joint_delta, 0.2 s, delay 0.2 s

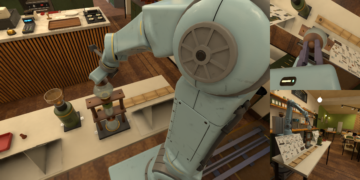R joints -40 0 -29 123 19 37 122, 460 126 441, 40 33 -86, 63 -77 -1, 16. Torso joints 582. Base. Camera 13 154 821, 62 -26 -74, -38 -92 0

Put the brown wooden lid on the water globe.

R500500500500500500500512
